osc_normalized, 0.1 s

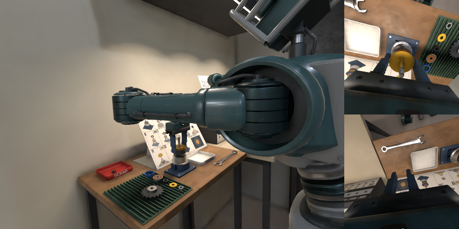R 408 -242 1070, 0 -1 -100, -1 100 -1, 26. L 443 16 984, 0 0 -100, -2 100 0, 60. Base. Camera -59 558 1227, 70 -71 -13, -72 -70 -6

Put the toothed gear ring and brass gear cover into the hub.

[0.000, 0.000, 0.000, 0.000, 0.000, 0.000, 0.53, 0.001, 0.000, -0.016, 0.000, 0.000, 0.000, 0.10, 0.000, 0.000, 0.000]
